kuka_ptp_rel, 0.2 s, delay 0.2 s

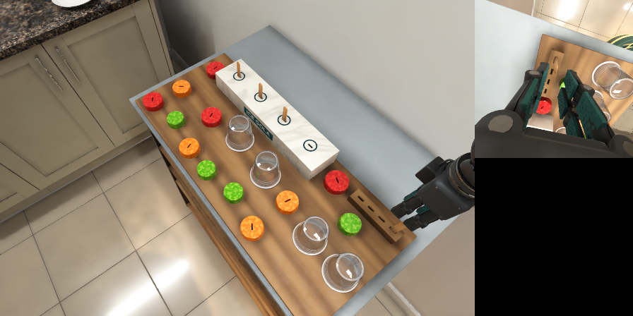R joints 152 56 27 110 -61 -73 -29, 661 -405 1022, 3 6 -100, -87 48 0, 26. Torso joints 550. Camera 360 -203 1566, 44 23 -87, 41 -91 -3

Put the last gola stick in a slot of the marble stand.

PTP_REL {A1 -0.14, A2 -0.25, A3 0.12, A4 -0.06, A5 0.15, A6 0.12, A7 0.08}
